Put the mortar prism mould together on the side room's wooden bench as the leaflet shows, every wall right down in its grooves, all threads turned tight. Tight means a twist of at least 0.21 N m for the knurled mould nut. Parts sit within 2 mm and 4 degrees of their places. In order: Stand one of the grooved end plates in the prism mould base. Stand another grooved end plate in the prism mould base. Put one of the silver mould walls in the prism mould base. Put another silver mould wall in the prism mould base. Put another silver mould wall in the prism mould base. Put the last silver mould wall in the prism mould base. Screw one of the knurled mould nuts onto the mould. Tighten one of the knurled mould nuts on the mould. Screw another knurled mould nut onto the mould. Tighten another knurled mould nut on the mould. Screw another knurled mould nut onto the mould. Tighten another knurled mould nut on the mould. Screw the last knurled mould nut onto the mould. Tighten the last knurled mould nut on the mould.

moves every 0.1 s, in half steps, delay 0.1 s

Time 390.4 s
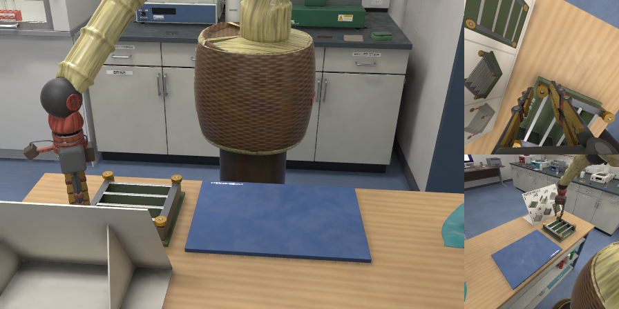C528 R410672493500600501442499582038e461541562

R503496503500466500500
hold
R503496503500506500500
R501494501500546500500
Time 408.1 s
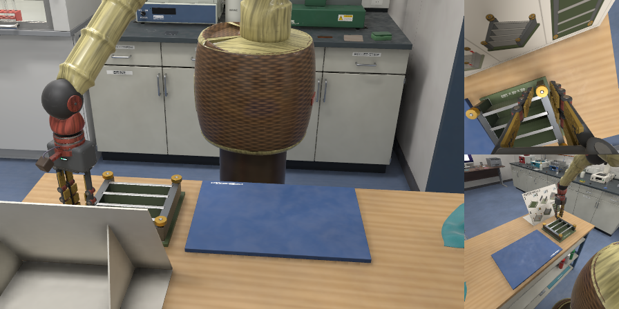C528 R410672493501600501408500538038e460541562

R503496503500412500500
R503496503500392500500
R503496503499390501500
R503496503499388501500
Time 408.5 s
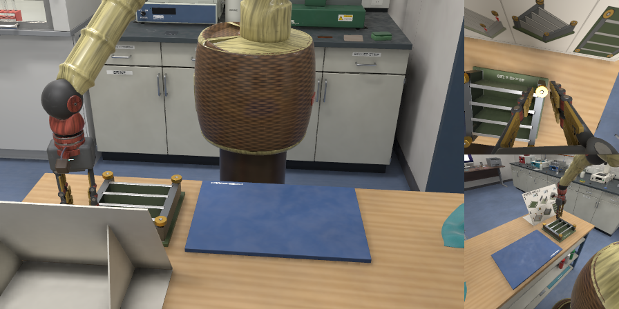C528 R410672493500600500409500459038e460541562

R503496503500388500500
R503496503500390500500
R501496501500390500500
R502496504500390500500
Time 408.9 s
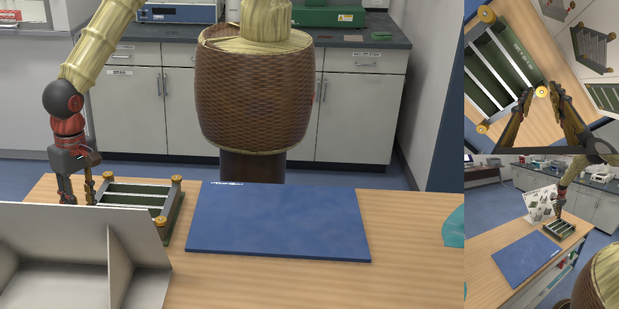C528 R410672494500600500466501406038e460541562

R502496504500390500500
R503496503500390500500
R501496501500390500500
R501496501500390500500
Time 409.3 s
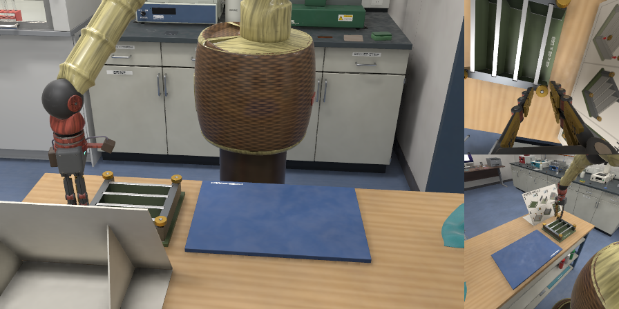C528 R410672494500600501535500406038e460541562

R501496501500390500500
R501496501500390500500
R501496501500388500500
R501496501500388500500
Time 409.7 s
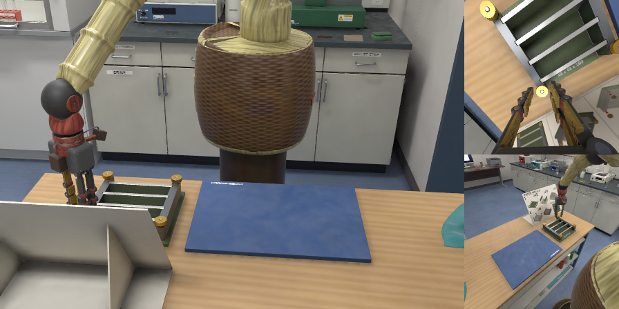C528 R409672494501600501592500461038e460541562

R503496500499390501500
R503496500499390501500
R504496501500390500500
R504496501500390500500
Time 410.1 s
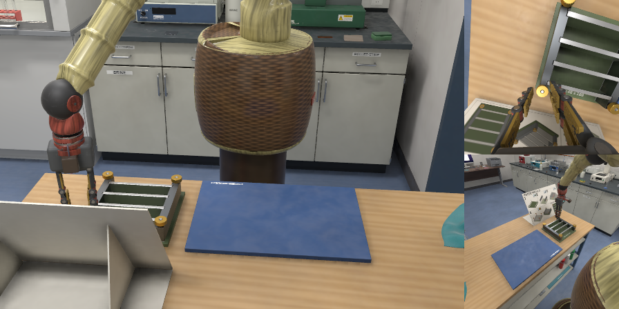C528 R410672494500600501588499548038e460541562

R503496500500396500462
R501496501500430500500
R503496503500468500500
R503496503500490500500
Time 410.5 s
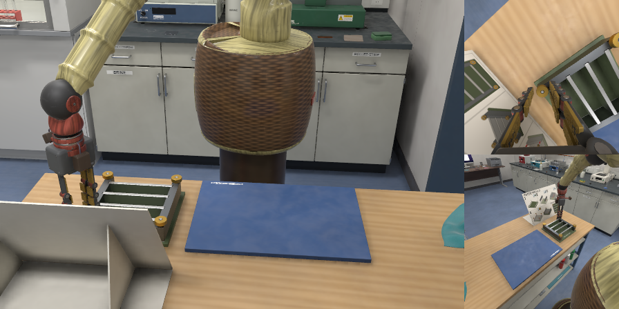C528 R409672493501600501560499580032e460541562

R503494503499504501500
R501494501499544501500
R501496501500586500500
R501496501500606500500
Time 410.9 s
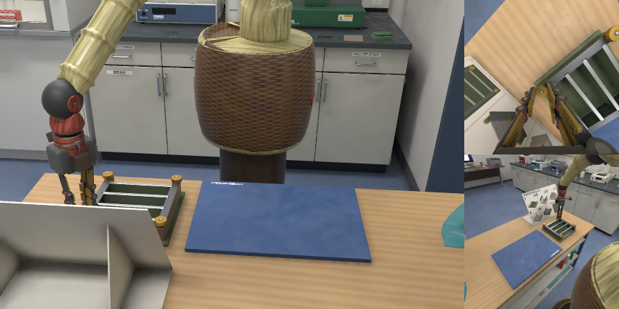C528 R410672494500600501581499559026e460541562

R501496501500608500500
R501496501500608500500
R501496501500610500500
R501496501500610500500
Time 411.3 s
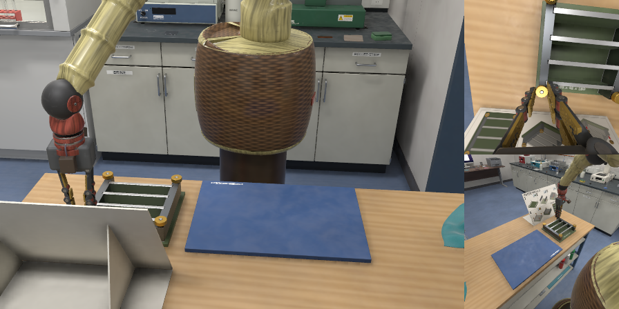C528 R410673494500600501599500484026e460541562

R501496501500610500500
R501496501500608500500
R501496501500608500500
R501496501500610500500
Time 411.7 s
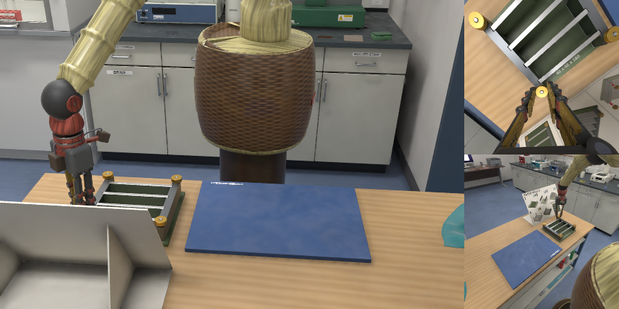C528 R410673494501600501549500413026e460541562

R501496501500610500500
R501494501501608501500
R501494501501610501500
R503496503500610503500
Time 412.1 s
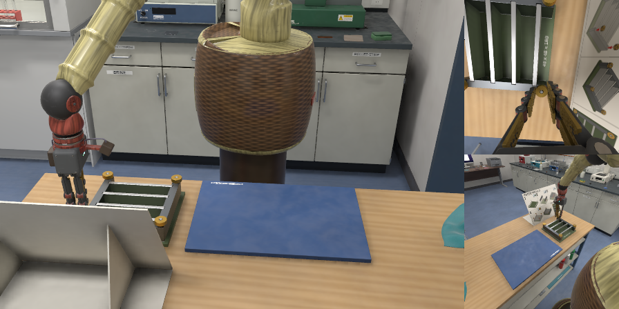C528 R410673494501600501483501402027e460541562

R504496501499610501500
R504496501500610500500
R504496501500610500500
R503496500500612500500
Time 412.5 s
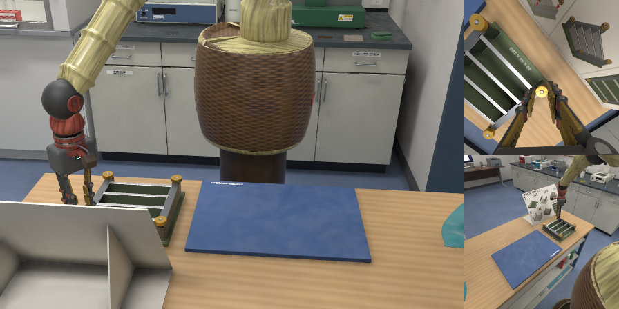C528 R410672494501600501418501443027e460541562

R503496500500606500500
R503496500501582501500
R503496500500556500500
R503496500499532501500
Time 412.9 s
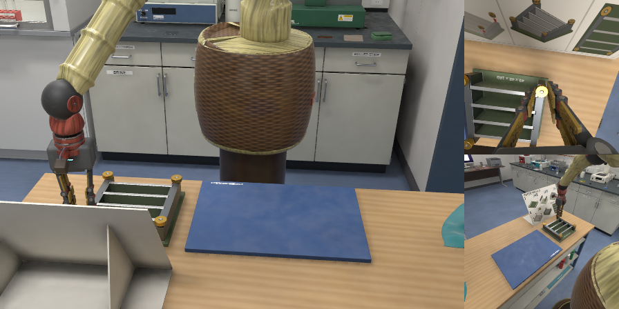C528 R410672493501600501400501503027e460541562

R503496503499516501500
R503496503500508500500
R503496503500506500500
R503496503500504500500
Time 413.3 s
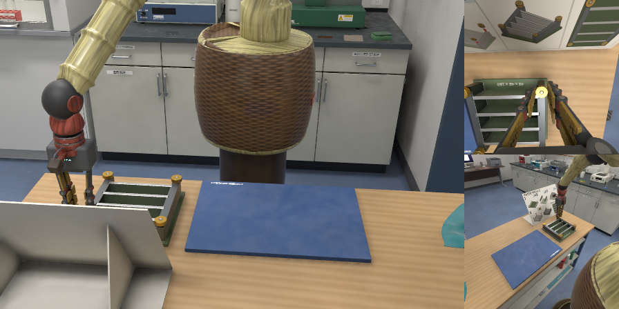C528 R410672493500600500400500508026e460541562

hold
hold
R503496503500502500516
hold
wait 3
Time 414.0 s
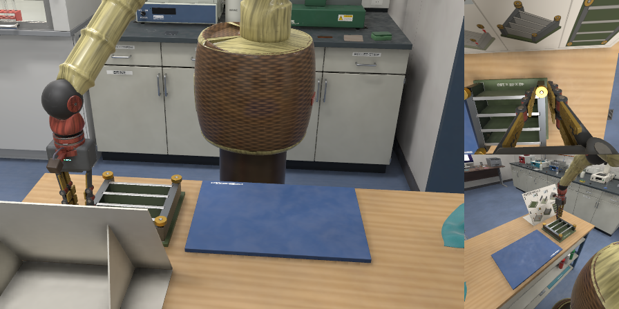C528 R410673493500600500400500509028e460541562

hold
hold
hold
hold
hold
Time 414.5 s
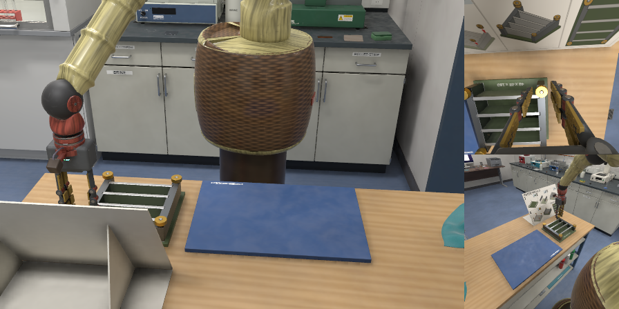C528 R410673493500600500400500509042e460541562

R503482503
R503466503
R503440500
R504424501
R503418503
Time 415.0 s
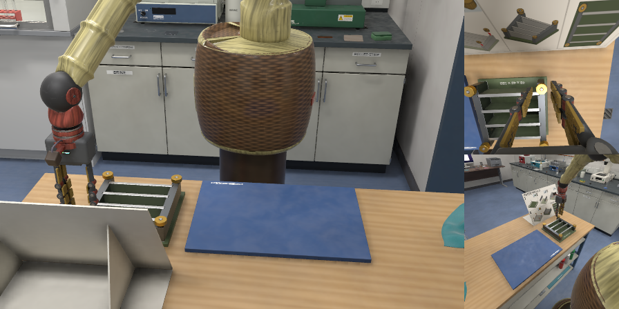C528 R410662493500600500400500509042e462533564

R503426503
R503442503
R503452500
R503468503
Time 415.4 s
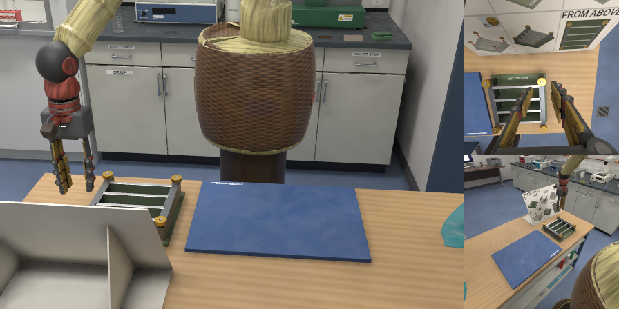C528 R410651494500600500400500509042e463525566

R503478500
R503490503
hold
hold
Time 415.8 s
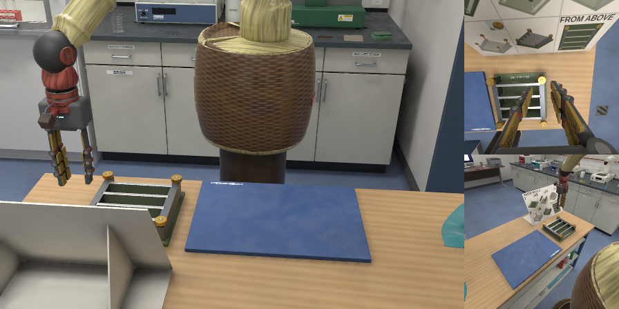C528 R410647493500600500400500509042e463524566

hold
hold
hold
hold
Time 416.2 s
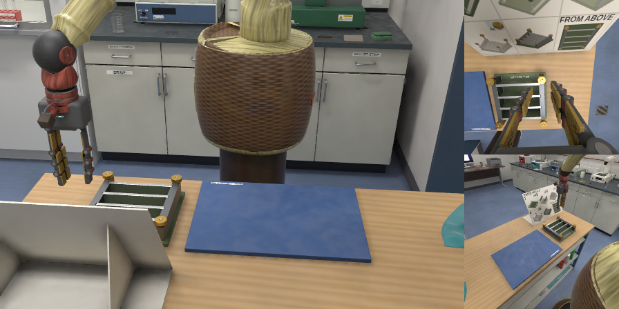C528 R410647493500600500400500509042e463524566

hold
hold
hold
hold
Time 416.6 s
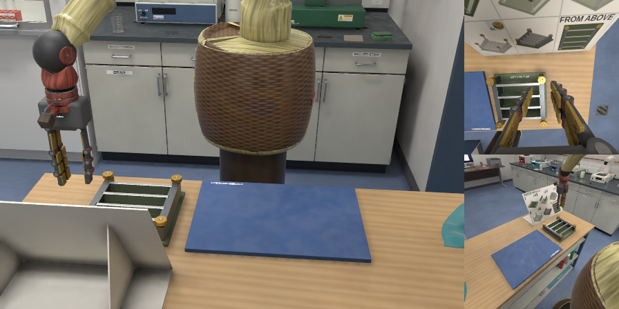C528 R410647493500600500400500509042e463524566

done
